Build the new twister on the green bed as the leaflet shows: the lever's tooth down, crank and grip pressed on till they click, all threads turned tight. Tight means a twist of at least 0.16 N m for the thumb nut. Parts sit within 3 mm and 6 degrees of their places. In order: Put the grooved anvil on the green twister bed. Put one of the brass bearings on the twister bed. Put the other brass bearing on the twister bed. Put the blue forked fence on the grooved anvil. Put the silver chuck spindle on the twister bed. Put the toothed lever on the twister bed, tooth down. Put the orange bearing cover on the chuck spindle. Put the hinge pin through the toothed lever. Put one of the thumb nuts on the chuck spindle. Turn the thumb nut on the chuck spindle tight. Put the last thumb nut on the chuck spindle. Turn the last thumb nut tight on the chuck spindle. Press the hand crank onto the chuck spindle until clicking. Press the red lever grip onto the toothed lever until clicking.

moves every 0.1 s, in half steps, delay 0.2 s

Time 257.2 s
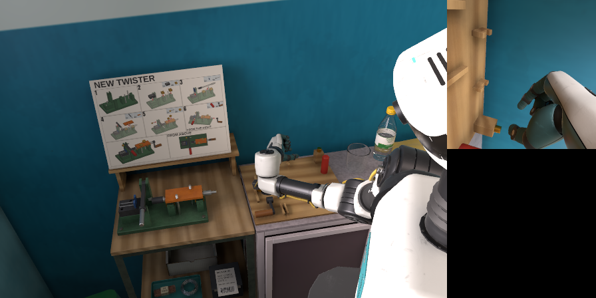C536 R550702518579545542456494590014t515526624i515568626m506543574r490540566l478539560e577667419

R545514524
R522506510
R504498499500500500500
R499496496
hold
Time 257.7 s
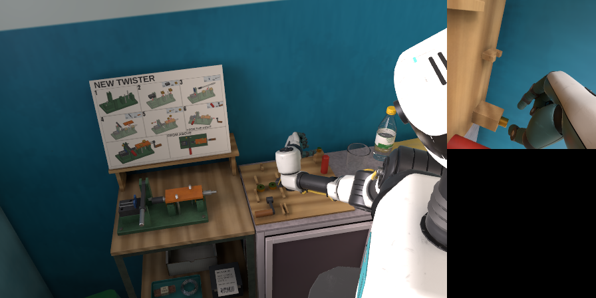C536 R566706527581540544452500588015t514526624i515568626m506543574r490540566l478539560e583664422

hold
hold
R497496497
hold
R497496497
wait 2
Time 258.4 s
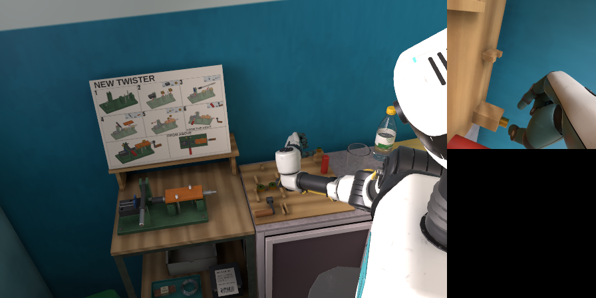C536 R565706527581540544452500588015t514526624i515568626m506543574r490540566l478539560e582664422

hold
R519504507
R539512517502502499500
R550516523
R544516520
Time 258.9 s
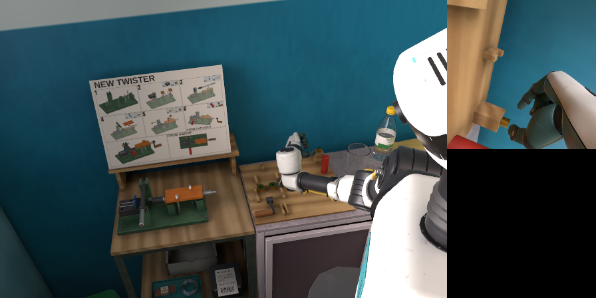C536 R567707528581539544453500588015t514526624i515568626m506543574r490540566l478539560e582664422

R528508510
R510500502500500500500
hold
hold
hold
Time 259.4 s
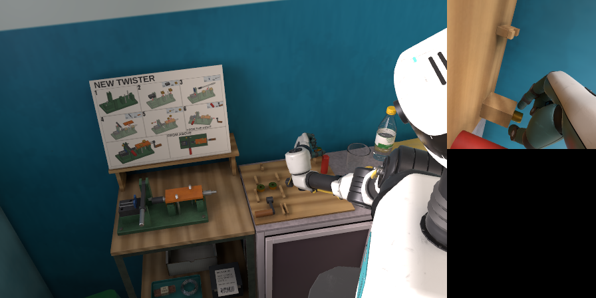C536 R575711532581539543453500588015t514526624i515568626m506543574r490540566l478539560e582663423

Rt500505500i500494499
hold
Ri500494500
Rt500504500i500496500
Ri500497500
Rt500504500
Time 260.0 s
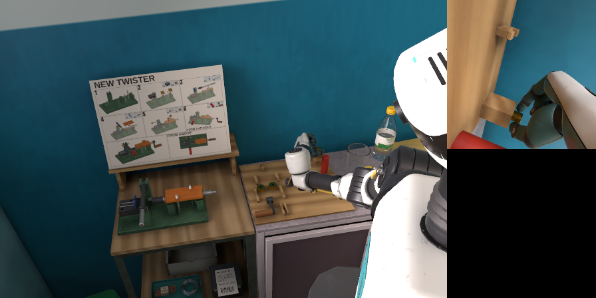C536 R575711532581539543453500588007t515530624i515562625m506543574r490540566l478539560e582662423

Rt501505498i501494498r500500499l501500499
Rt501511496i502487495m500500497r500500497l501500497
Rt502517494i503482493
Rm500500497r500500497l501500497
Rm500500497r500500497l501500497
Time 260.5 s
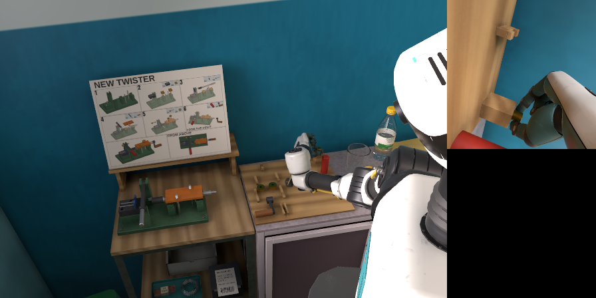C536 R575711532581539543453500588003t515533624i516559625m506543573r490540565l479539559e582663423

Rm500500497
Rm500500497r500500497l500500498
Rm500500497r500500497l500500498
hold
R500492497m500500497r500501498l500501498
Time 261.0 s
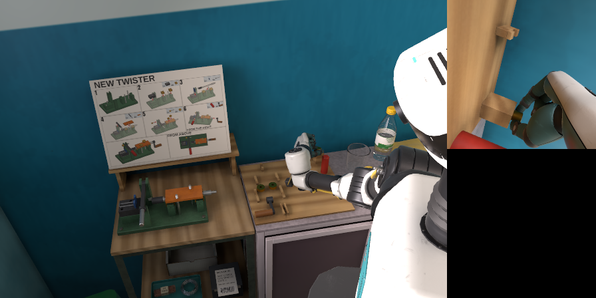C536 R575711532581539543453500588003t515533624i516558625m507544568r490540560l479539554e582662423

R500476497
R500458497
R500446497m500501498r499501499l500501499
R499444496
R499446496
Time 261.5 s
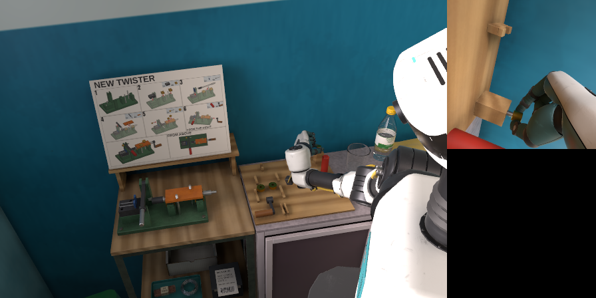C536 R575706532581539543453500588003t515533624i516558625m507544565r491541557l479540552e587661424

R500452497r500502499l500501499
R500468497
hold
hold
hold
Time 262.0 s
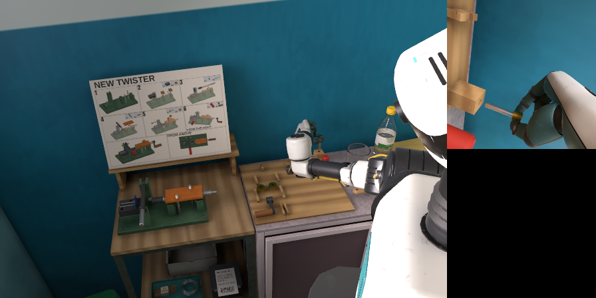C536 R575696532581539543453500588003t515533624i516558625m507545563r490543556l478542551e592656427

R485474489495498497500
R469452480485492495500
R440444459469482490500
R420456443456474483500
R406468433450466480500
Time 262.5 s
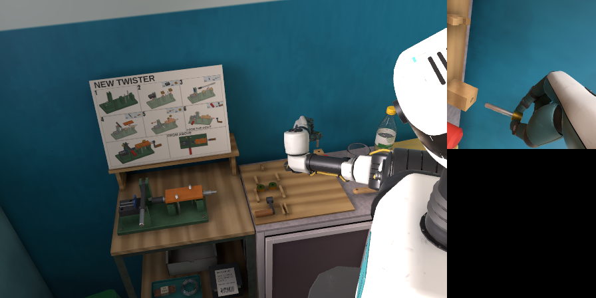C536 R571691530581540543450507586003t515533624i516558625m507545563r490543556l478542550e594654428

R405472432450462483500
R411476432450458483500
R416476432451456484500
R422478433454454484500
R426478434457454487500
